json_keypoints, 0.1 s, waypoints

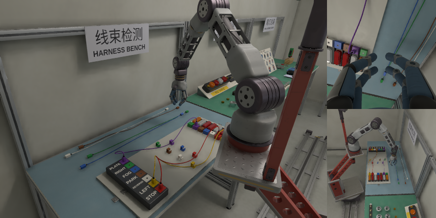R 596 -388 974, -1 1 -100, 100 0 -1, 18, tips 18 -17 147, 18 17 146, -18 17 147, -18 -17 147. Base. Camera 236 792 1527, 33 -84 -44, -93 -38 3
{"arm": {"points": [597.3, -389.8, 1093.6, 577.2, -388.2, 973.8, 615.3, -388.3, 973.5], "thumb": [18.1, -17.3, 146.7], "index": [18.4, 16.8, 146.3], "middle": [-18.4, 17.1, 146.8], "ring": [-18.4, -16.8, 146.9]}, "base": [0.0, 0.0, 0.000]}

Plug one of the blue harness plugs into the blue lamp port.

{"arm": {"points": [617.4, -488.9, 1030.0, 597.7, -486.2, 910.1, 634.2, -496.9, 909.9], "thumb": [18.1, -16.5, 146.6], "index": [18.4, 16.1, 146.5], "middle": [-18.4, 16.9, 146.6], "ring": [-18.4, -16.7, 146.7]}, "base": [0.1, 0.0, -0.001]}
